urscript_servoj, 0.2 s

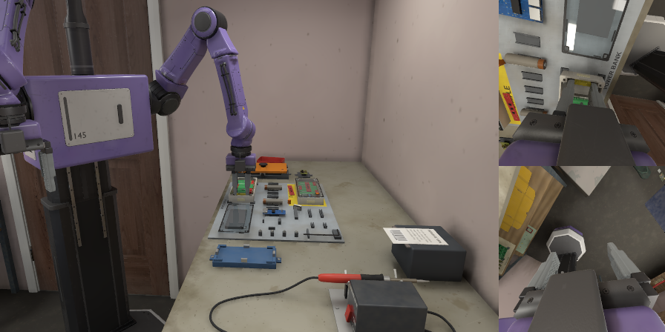R joints 169 -16 -13 122 40 -63 -8, 415 -280 229, 0 0 -100, 0 -100 0, 94. L joints 150 15 -18 133 -10 -17 -56, 339 357 46, 0 0 -100, -77 -64 0, 29. Torso joints 750. Base. Camera 1125 -410 439, -67 69 -27, 72 70 -1
servoj([2.9522, -0.2852, -0.2327, 2.1206, 0.6940, -1.0936, -0.1349]) # right
rq_move(0) # right
servoj([2.6229, 0.2647, -0.3210, 2.3260, -0.1680, -0.2900, -0.9810]) # left
rq_move(175) # left
set_torso([0.750])
set_base([0.000, 0.000, 0.0000])

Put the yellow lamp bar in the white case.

servoj([2.6059, 0.2682, -0.3178, 2.3201, -0.1719, -0.2775, -0.9833]) # left
rq_move(184) # left
set_base([0.000, 0.000, 0.0001])
